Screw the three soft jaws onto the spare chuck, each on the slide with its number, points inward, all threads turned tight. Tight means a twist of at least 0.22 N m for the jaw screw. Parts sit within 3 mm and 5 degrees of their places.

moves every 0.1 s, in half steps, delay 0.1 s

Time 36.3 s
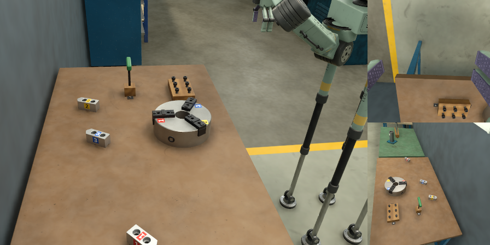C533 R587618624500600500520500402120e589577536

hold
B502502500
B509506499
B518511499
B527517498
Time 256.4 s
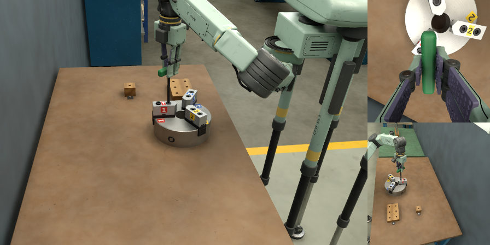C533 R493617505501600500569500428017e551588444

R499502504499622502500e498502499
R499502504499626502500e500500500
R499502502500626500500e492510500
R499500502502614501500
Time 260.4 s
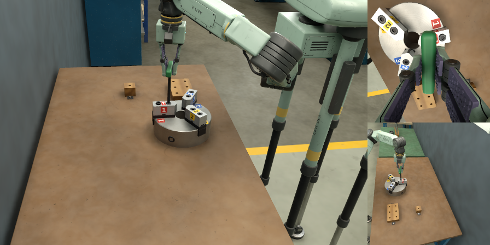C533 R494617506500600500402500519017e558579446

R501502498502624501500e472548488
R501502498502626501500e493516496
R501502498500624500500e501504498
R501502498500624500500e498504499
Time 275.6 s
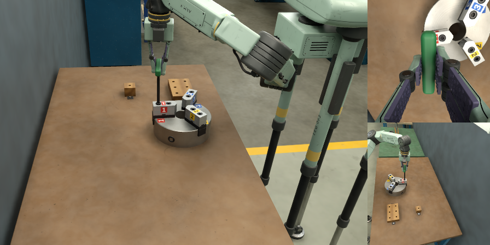C533 R485615503500600500599500511017e552579448

R501498502500382500500e498502499
R502500501500382500500e502496501
R502500501500380500500e502498501
R502500501500380500500e500502500
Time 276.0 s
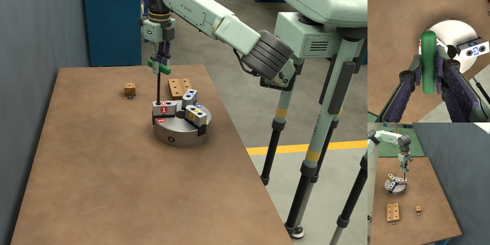C533 R485615503500600500557500582017e552579449

R501500502500382500500e496506499
R501500502500382500500e500500500
R499498502500384500500e498500499
R499498502500382500500e496502499
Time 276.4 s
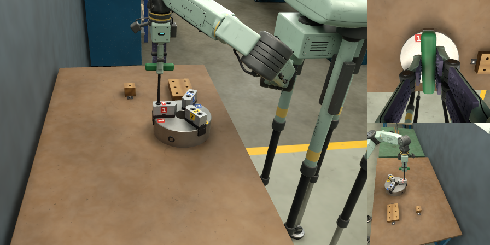C533 R486615504500600500476500597017e552579448

R499500504500382500500e499496502
R499500502500382500500e501496502
R499500502500384500500e501496502
R498500501500386500500e496504499
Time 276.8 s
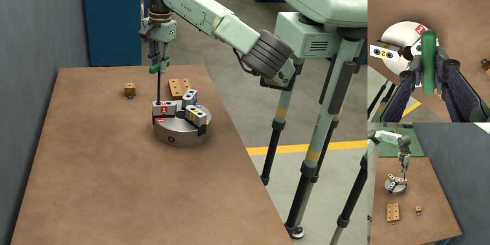C533 R485615504500600500412500547017e552579449

R498500501500412500500e499498502
R498500499500444500500
R500506500500472500500
R500512500500490500500
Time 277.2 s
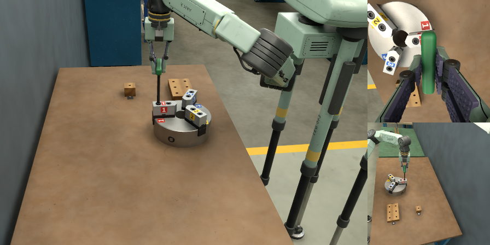C533 R485615504500600500400500493017e552578449

hold
R500504500
hold
hold
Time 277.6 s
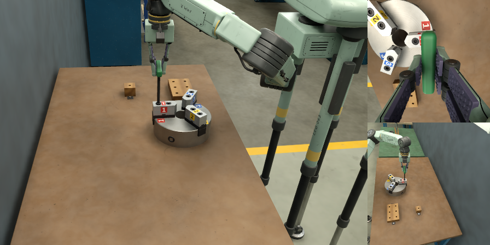C533 R485616504500600500400500491017e553578449

R500502500500550500500
R502502499500598500500
R502502499500620500500e463564483
R501502498502622501500e474546488
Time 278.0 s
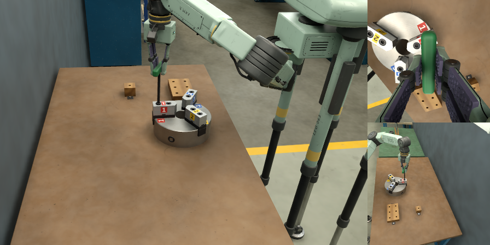C533 R485616504500600500406500534017e550582448

R501502498500626500500e485526494
R501502498500622500500e499506498
R501502498500624500500e502498501
R499502498500624500500e502500499
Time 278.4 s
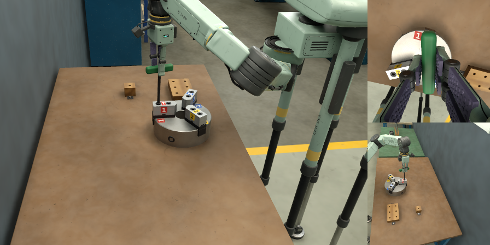C533 R486616504500600500467500594017e547588446

R499502498500624500500e498504499
R499502498500622500500e502498501
R499502498500622500500e502498501
R499502498500622500500e498504499
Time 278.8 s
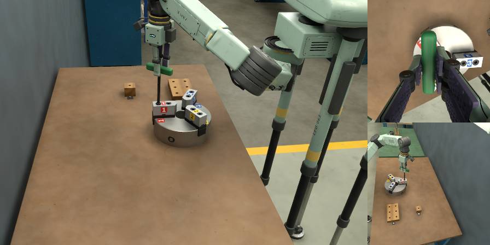C533 R485617504500600500552500585017e547588446

R496502499500624500500e500500500
R496502499500622500500e502494501
R496502501499624502500e500500500
R498502501499624502500e500502500
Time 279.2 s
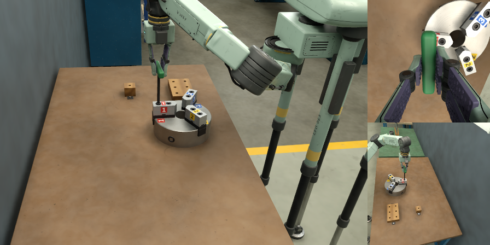C533 R485617503501600500599499514017e547588446

R498502501500626500500e496504501
R498502501500624500500e494508498
R498502501500624500500e498502499
R498502501500622500500e501494502
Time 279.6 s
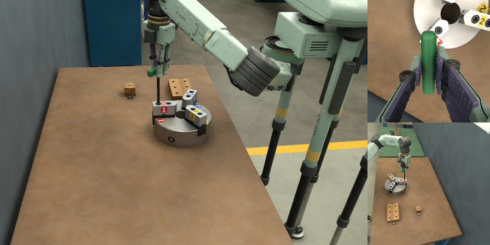C533 R485617504500600500573500432017e546588446

R497502503500624500500e500498500
R499502504500626500500e500500500
R499502504502622501500
R501500502502614501500e480534496
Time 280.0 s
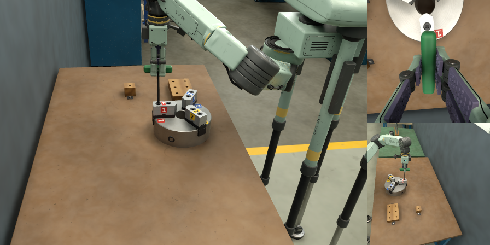C533 R484617504500600500493500400017e546588447

R499494502502566501500
R500488500499506502500
R500486500499446502500
R498494499500406500500
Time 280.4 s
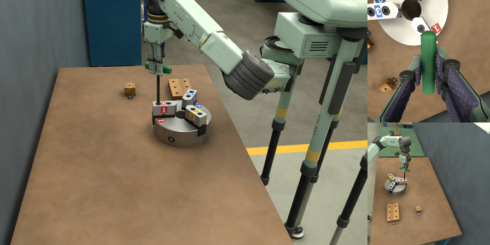C533 R484615504500600500462500407017e543591447

R499498498502386501500
R499500496502382501500
R503498497500382500500
R502498499500382500500e515478505
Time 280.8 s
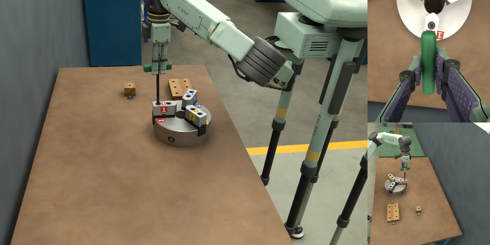C533 R484615504500600500541500409017e549583448

R501500498500382500500e504496499
R501500498500384500500e504500499
R503500497500380500500e502500499
R502498501500380500500e501504498
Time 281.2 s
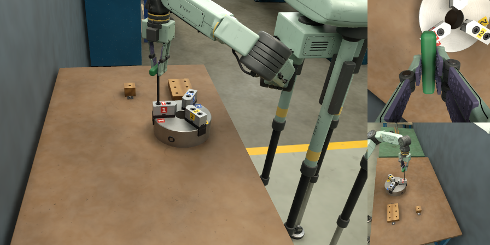C533 R485615503500600500595500470017e552579449

R502500501500384500500e502498499
R502500501500382500500e504496501
R502500501500384500500e501502498
R502500501500382500500e502500501
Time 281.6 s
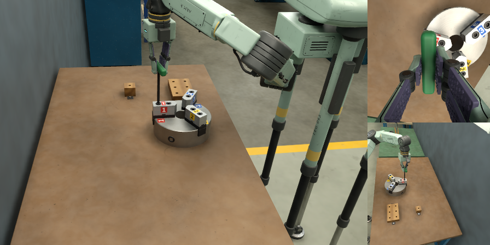C533 R485615503500600500586500551017e552579448

R502500501500380500500e504496501
R502498501500382500500e500500500
R501498502500384500500e498500499
R501500502500382500500e501496502
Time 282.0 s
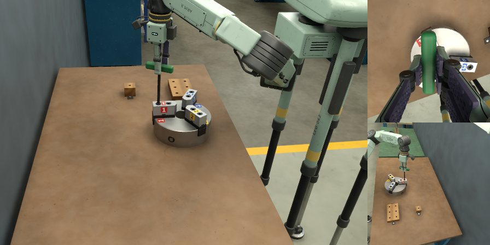C533 R485615504500600500519500598017e552579448

R501500502500382500500e502498501
R499500502500380500500e494508498
R499498502500382500500e494506498
R497500503500382500500e499498502
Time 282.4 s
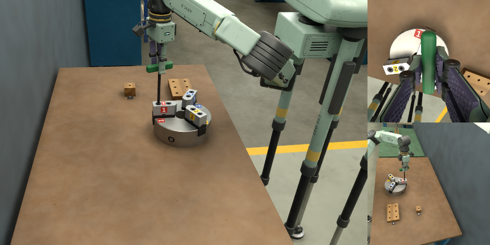C533 R485615504500600500439500579017e552579448

R499500504500382500500e498498501
R499500502500386500500e498500501
R498500499500412500500
R498500499500444500500
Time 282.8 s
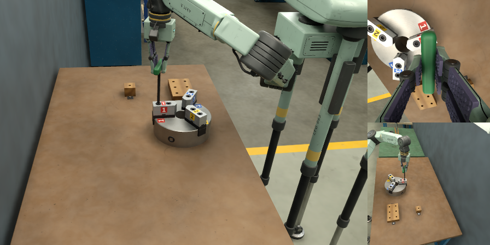C533 R485615505500600500400500510017e552579449

R500506500500472500500
R500512500
R500512500500498500500
hold
